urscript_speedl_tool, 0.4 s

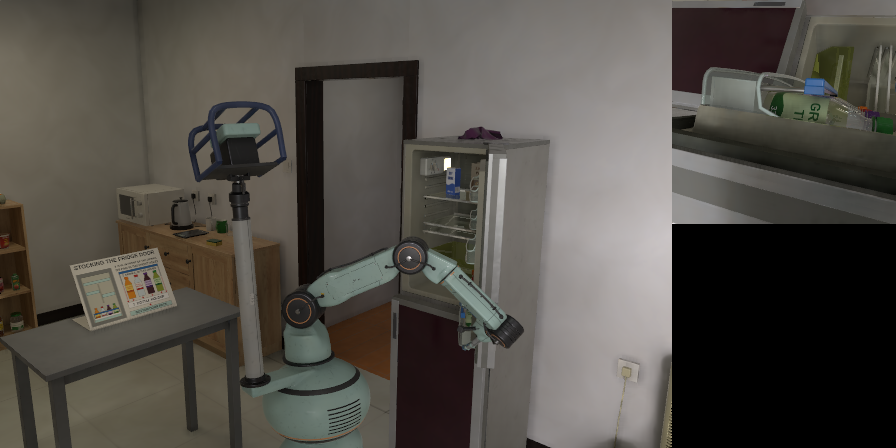R 463 723 1749, -11 31 94, 46 -83 32, 142, tips 0 -82 147, 71 41 147, -71 41 147. Base. Camera 1761, 0 21 98, 100 0 0

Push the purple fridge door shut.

speedl(in_tool([0.099, -0.050, 0.021, 0.11, 0.20, -0.08]), a=5)
rq_move(0)
set_thumb([0.000, 0.000, 0.000])
set_index([0.000, 0.000, 0.000])
set_middle([0.003, -0.002, 0.000])
set_base([0.000, 0.000, 0.000])
